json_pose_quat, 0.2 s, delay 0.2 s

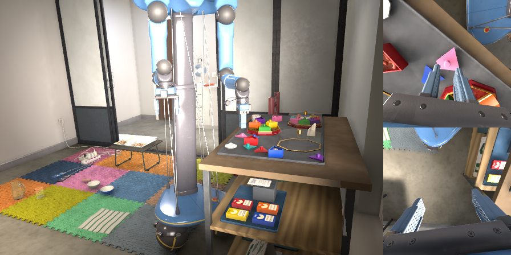R 383 -238 1005, 2 0 -100, 51 86 1, 94. L 434 169 892, 0 0 -100, -94 33 0, 28. Base. Camera 1707 -623 1268, -90 35 -25, 37 93 -5
{"right": {"position": [0.383, -0.238, 1.005], "rotation": [0.009, 0.263, 0.965, 0.001], "gripper": 0.094}, "left": {"position": [0.434, 0.169, 0.892], "rotation": [0.002, -0.579, 0.815, 0.000], "gripper": 0.028}, "base": [0.000, 0.000, 0.000]}

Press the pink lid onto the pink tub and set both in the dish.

{"left": {"position": [0.433, 0.168, 0.851], "gripper": 0.000}}
